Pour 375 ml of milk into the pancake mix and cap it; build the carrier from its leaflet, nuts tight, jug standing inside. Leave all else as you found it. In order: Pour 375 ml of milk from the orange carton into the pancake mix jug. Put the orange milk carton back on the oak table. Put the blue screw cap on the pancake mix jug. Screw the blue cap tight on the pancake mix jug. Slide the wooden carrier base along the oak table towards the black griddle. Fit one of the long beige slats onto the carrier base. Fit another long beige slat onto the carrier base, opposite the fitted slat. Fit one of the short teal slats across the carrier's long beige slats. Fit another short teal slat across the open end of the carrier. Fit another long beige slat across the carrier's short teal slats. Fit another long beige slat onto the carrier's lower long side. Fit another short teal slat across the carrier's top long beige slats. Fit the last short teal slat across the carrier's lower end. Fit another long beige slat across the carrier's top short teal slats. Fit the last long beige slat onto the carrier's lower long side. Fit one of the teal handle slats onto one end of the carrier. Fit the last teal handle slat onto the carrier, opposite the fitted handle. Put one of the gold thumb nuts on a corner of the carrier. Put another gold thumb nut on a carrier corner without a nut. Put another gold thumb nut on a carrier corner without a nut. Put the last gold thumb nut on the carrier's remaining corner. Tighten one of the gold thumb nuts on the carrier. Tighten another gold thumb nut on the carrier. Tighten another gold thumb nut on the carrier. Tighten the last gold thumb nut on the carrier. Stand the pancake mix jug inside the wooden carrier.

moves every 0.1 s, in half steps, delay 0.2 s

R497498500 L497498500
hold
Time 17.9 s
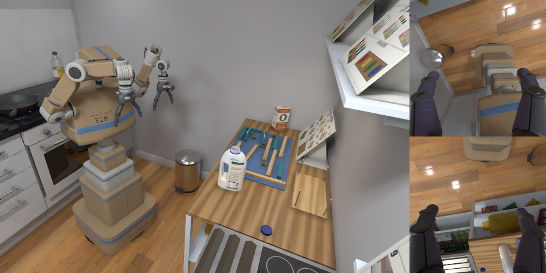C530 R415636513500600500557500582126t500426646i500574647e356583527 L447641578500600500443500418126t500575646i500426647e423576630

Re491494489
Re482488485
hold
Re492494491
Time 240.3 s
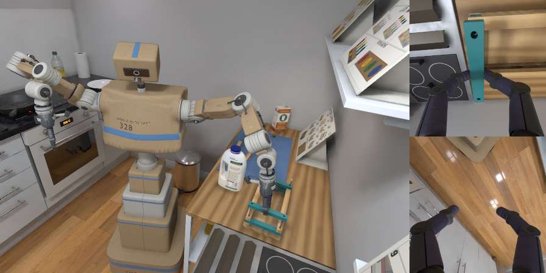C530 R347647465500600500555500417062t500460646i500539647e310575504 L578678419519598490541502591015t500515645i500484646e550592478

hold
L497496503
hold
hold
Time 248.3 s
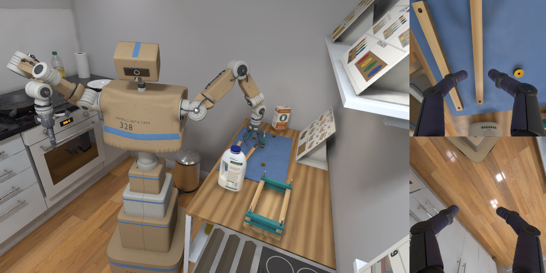C530 R347647465500600500555500417062t500460646i500539647e310575504 L584687558499600500588500452034t500525645i500475646e546573548

L499498502
L500500500
hold
hold
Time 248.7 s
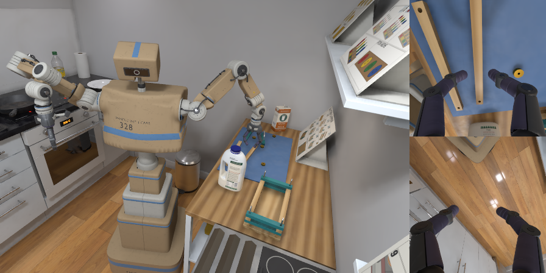C530 R347647465500600500555500417062t500460646i500539647e310575504 L584687558499600500588500452034t500525645i500475646e547573548

hold
L497530500e521516491
L496562502500500497500e538538492
L499572502t500500501e540548502
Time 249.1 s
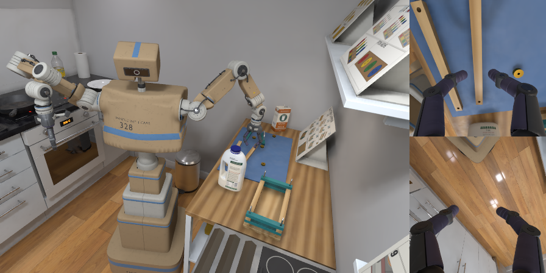C530 R347647465500600500555500417062t500460646i500539647e310575504 L584688558500600500588500452034t500525645i500475646e547573548

L499560502
L499544502
L499530502
L499512502
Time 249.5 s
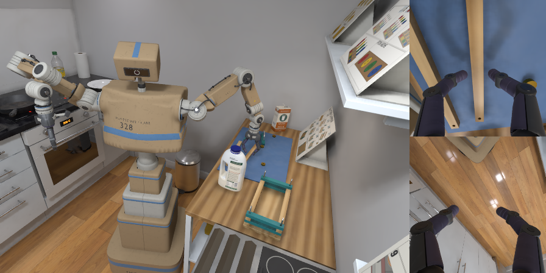C530 R348647465500600500555500417062t500460646i500539647e310575504 L584702557500600499588500452034t500525646i500475646e554581548

hold
hold
hold
hold
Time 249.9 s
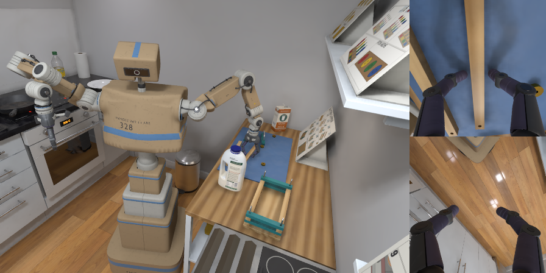C530 R347647465500600500555500417062t500460646i500539647e310575504 L584705557500600500588499452034t500525646i500475646e556585549

Lt500494500i500504501
hold
Lt500494500i500505500
Lt500494500i500506500
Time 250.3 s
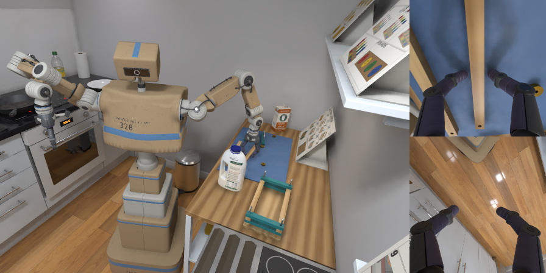C530 R347647465500600500555500417062t500460646i500539647e310575504 L584705557501600500588499452030t500523646i500476647e556585549

Lt500494500i500506500
Lt500494500i500506500
Lt500493497i500510496
Lt500481490i500529485
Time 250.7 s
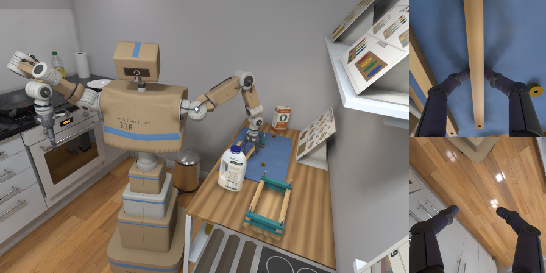C530 R347647465500600500555500417062t500460646i500539647e310575504 L584705557501600500588499452019t500517647i500481647e556585549

Lt500470482i500543472
Lt500467480i500546468
L499492502
L499470502i500546468
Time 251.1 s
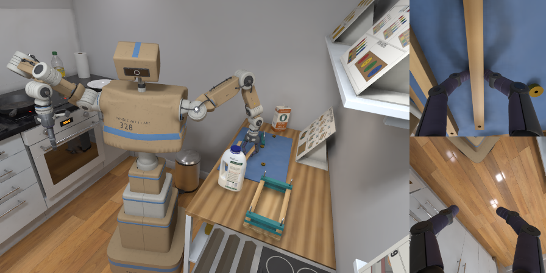C530 R347647465500600500555500417062t500460646i500539647e310575504 L584705558500600500588499452015t500515645i500483646e556585549

L500440500
L502408491
L508390481e462430445
L523392457499498502500e470440430
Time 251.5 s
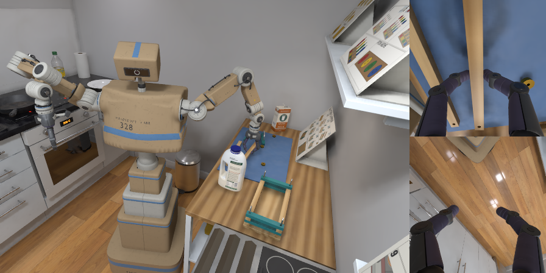C530 R348647465500600499555500417062t500460646i500539647e310575504 L585697557501600500588499452015t500514645i500483646e553580548

L537408434
L548434412499498502500
L552456400499498502500
L553470393500496500500
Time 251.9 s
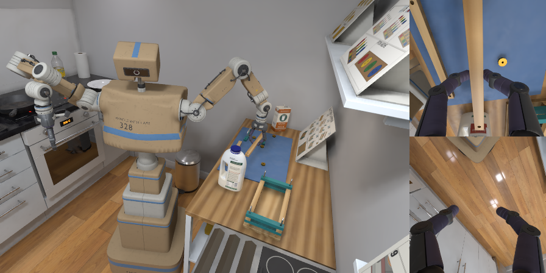C530 R347647465500600500555500417062t500460646i500539647e310575504 L590676547501600500588500453015t500514645i500483646e546568536

L550472388
L541474386498498499500
L535474383497498500500
L527474384
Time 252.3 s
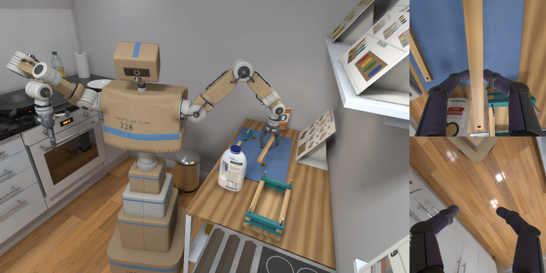C530 R348647465500600500555500417062t500460646i500539647e310575504 L601670524500600501589500454015t500514645i500483646e548568526

L519476380498498499500
L512478377498498499500
L505480379498498499500
L496480380498498499500
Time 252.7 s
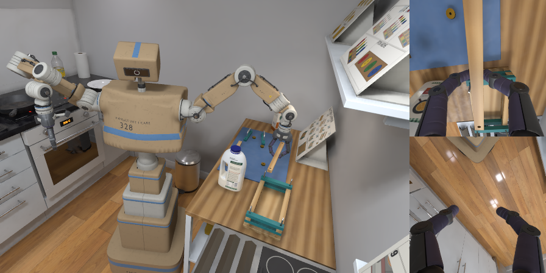C530 R347647465500600499555500417062t500460646i500539647e310575504 L606666499500600501590500456015t500514645i500483646e551570515

L491482377497498500500
L482484381497498500500
L478488380498498499500
L474498384498498499500
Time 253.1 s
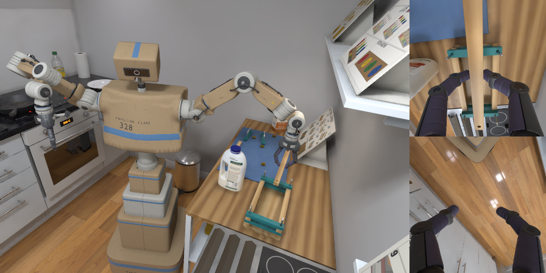C530 R347647465500600499555500417062t500460646i500539647e310576504 L606663473500600500590500457015t500514645i500483646e551574503

L472512390
L479534420497498500500
L487548453
L493534484
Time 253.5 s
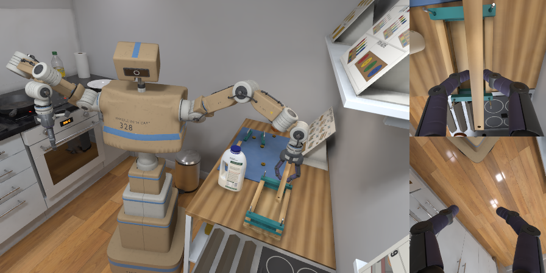C530 R347647465500600500555500417062t500460646i500539647e310576504 L601664449500600501591500458015t500514645i500483646e550580489

L497510497
hold
hold
hold
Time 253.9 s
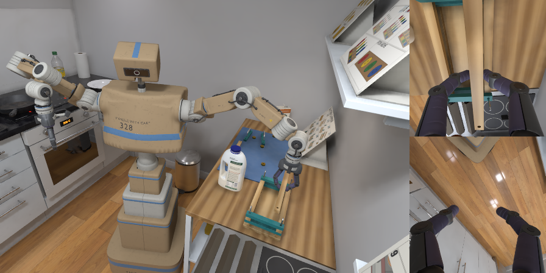C530 R348647465500600499555500417062t500460646i500539647e310576504 L600671445500600500591500459015t500514645i500483646e551585485

hold
L497496503
hold
hold
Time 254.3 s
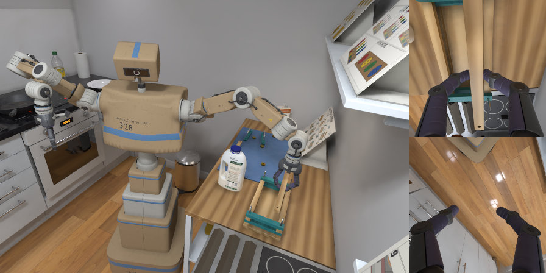C530 R347647465500600500555500417062t500460646i500539647e310576504 L600671445500600500591500459015t500514645i500483646e551585485

L497494503
hold
hold
L511504496
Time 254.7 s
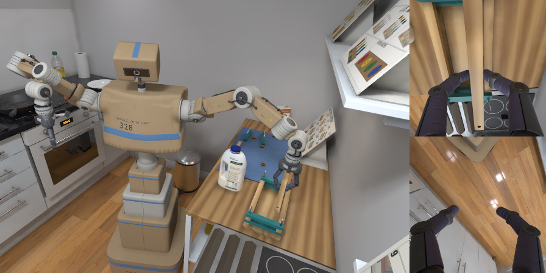C530 R347647465500600500555500417062t500460646i500539647e310576504 L600670445500600500591500459015t500514645i500483646e551585485

L526510491502498501500
L534516487
L532516487
L518514494
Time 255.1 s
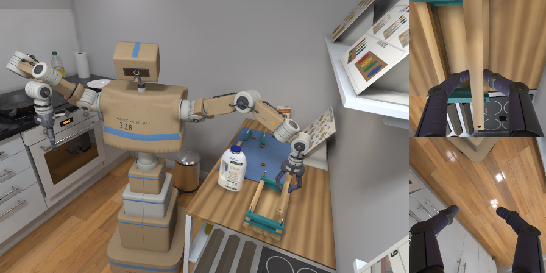C530 R347647465500600500555500417062t500460646i500539647e310576504 L603672444500600501591501460015t500514645i500483646e552589483

L504512501
L497512503
L497512503
hold
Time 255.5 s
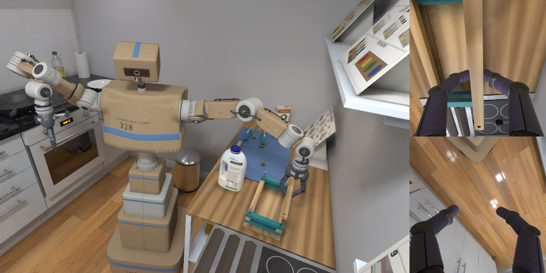C530 R347647465500600500555500417062t500460646i500539647e310576504 L607676442499600501592501460015t500514645i500483646e555597481

L499500502
hold
hold
hold
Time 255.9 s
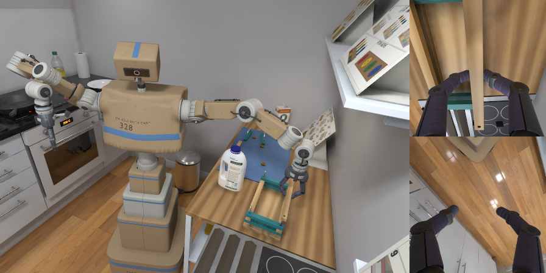C530 R347647465500600500555500417062t500460646i500539647e310576504 L607678442500600500592501460015t500514645i500483646e555598481

Lt500469482i500547467
hold
L495496503
hold
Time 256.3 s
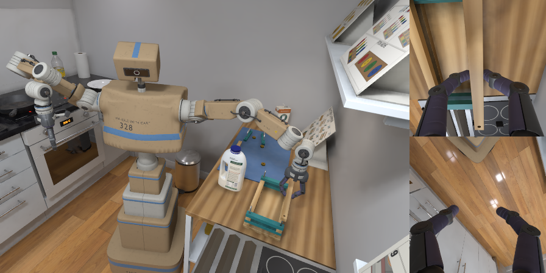C530 R347647465500600500555500417062t500460646i500539647e310576504 L607678442500600500592500460015t500514645i500483646e555598481

hold
hold
L497506503
L497514503
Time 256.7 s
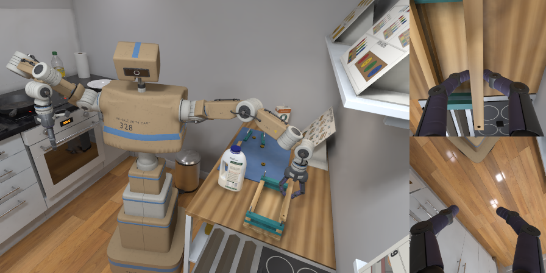C530 R347647465500600500555500417062t500460646i500539647e310576504 L607678442500600500592500460015t500514645i500483646e555597481

L497512503
hold
hold
hold
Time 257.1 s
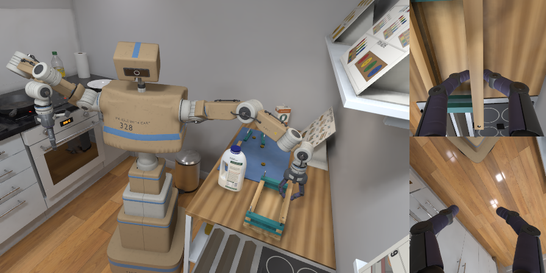C530 R348647465500600500555500417062t500460646i500539647e310576504 L607681442500600500592501460015t500514645i500483646e555599481

L497516503
L497536503
L497534503499500502500
L497518503
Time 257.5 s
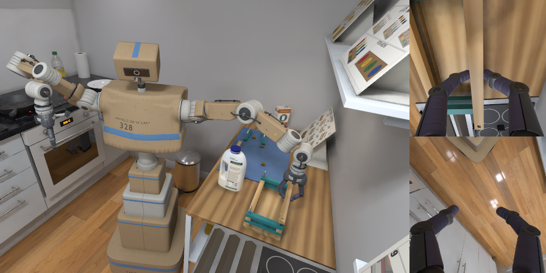C530 R347647465500600500555500417062t500460646i500539647e310576504 L607683442500600500591500460015t500514645i500483646e556599481

L497504503
hold
hold
hold
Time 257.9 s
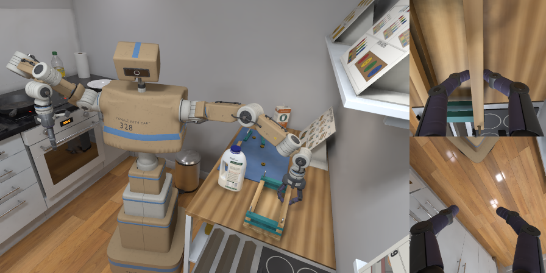C530 R347647465500600500555500417062t500460646i500539647e310576504 L607687442499600500591501460015t500514645i500483646e557603480

Lt500483493i500527487
L497494503t500501500i500501500
Lt500502500i500498500
Lt500504500i500496500
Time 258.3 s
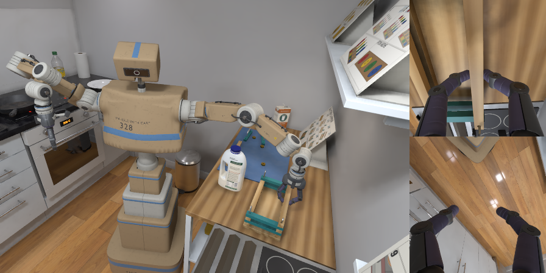C530 R347647465500600500555500417062t500460646i500539647e310576504 L607687442499600500591501460016t500515646i500483646e557603480

Lt500507500i500493500
Lt500509500i500493500
Lt500506500i500496500
L497492503t500502500i500499500
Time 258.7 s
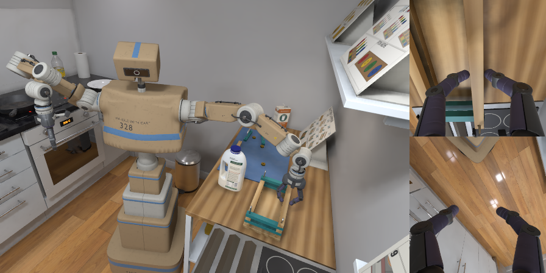C530 R347647465500600500555500417062t500460646i500539647e310576504 L607687442499600500591501460027t500521646i500477647e557602480

L497470503i500501500
L497446510
L495438543
L496446583
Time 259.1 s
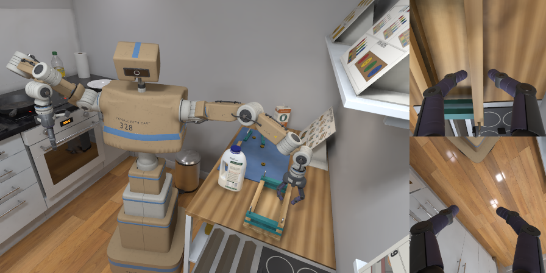C530 R348647465500600500555500417062t500460646i500539647e310576504 L607684442499600500591501460033t500525646i500475647e556601481

L494466613
L493488624503498500500
L489500629
L484504625e493456562
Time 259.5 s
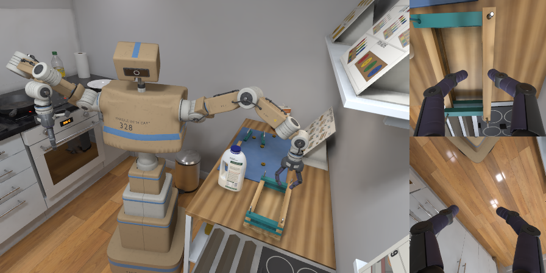C530 R347647465500600500555500417062t500460646i500539647e310575504 L606675460499600499592500460033t500525646i500475647e556587491

L480506624e488460558
L474506624e487464557
L468506622500498500500e485468558
L464506618
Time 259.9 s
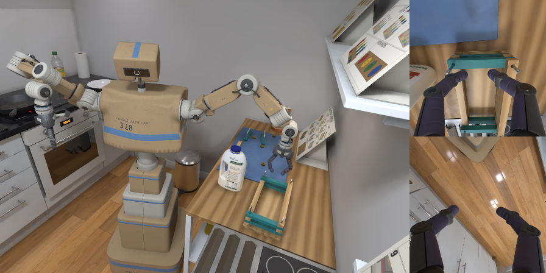C530 R347647465500600500555500417062t500460646i500539647e310576504 L603677485500600500592500460033t500525646i500475647e555577505

L458508616
L452508614
L448510613502498501500
L445510613
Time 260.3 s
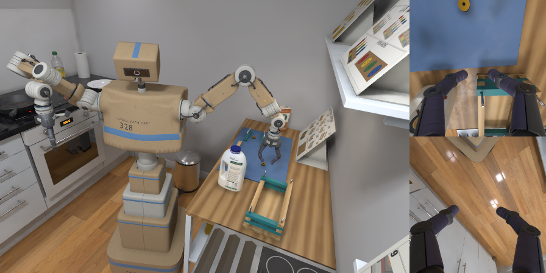C530 R347647465500600500555500417062t500460646i500539647e310576504 L596679509500600499592500461033t500525646i500475647e551571517

L440510609
L437512606e483488530
L435512602503498500500e490492512
L431514601e502500494
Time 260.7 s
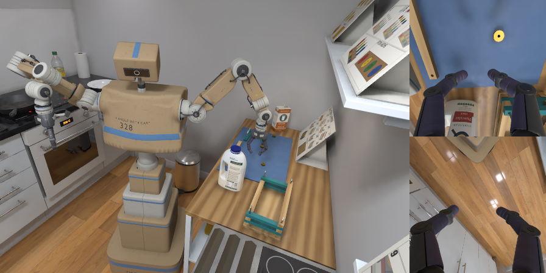C530 R347647465500600500555500417062t500460646i500539647e310576504 L584682531500600499593500462033t500525646i500475647e547567528

L427514600e516510484
L426514595e530524486
L438510581e528526500
L453506562500498500500e516518516
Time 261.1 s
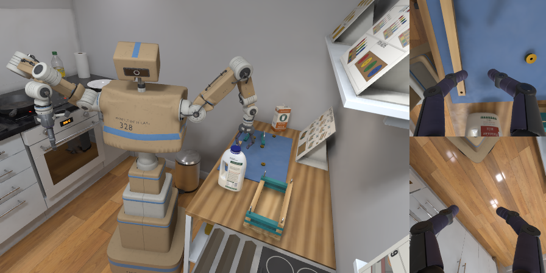C530 R347647465500600500555500417062t500460646i500539647e310575504 L569685552500600500593500463033t500525646i500475647e547567529

L472502537
hold
hold
hold
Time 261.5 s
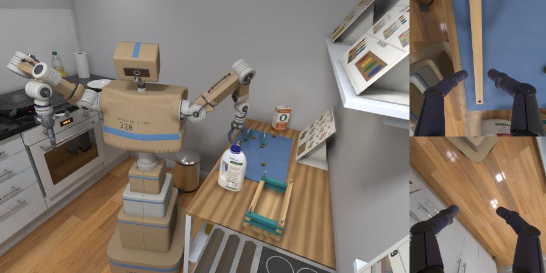C530 R347647465500600500555500417062t500460646i500539647e310576504 L561687562500600500593500464033t500525646i500475647e550571531

hold
hold
L502500501
hold
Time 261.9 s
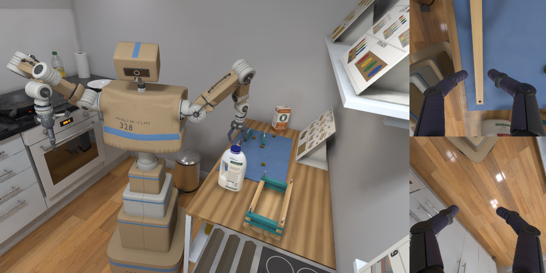C530 R347647465500600500555500417062t500460646i500539647e310576504 L561687562500600500593500464033t500525646i500475647e550571531

hold
hold
L500530503
L500562503
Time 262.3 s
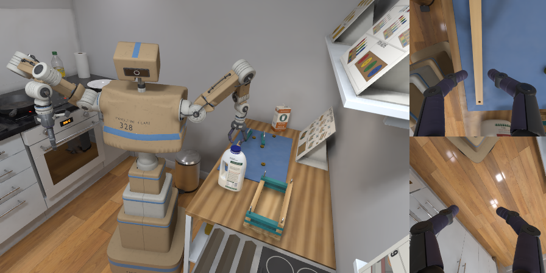C530 R347647465500600500555500417062t500460646i500539647e310576504 L562687562500600500593500464033t500525646i500475647e551571531

L500574503
L499562502
L499546502
L497528500
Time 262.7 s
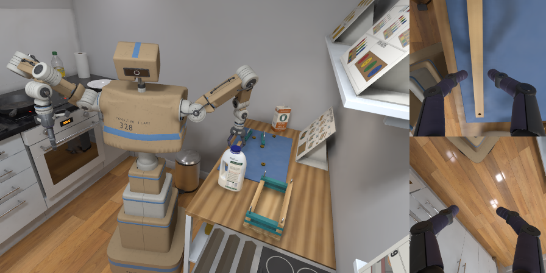C530 R347647465500600500555500417062t500460646i500539647e310576504 L562699562500600500593500464033t500525646i500475647e556578535

L497512500
hold
hold
hold
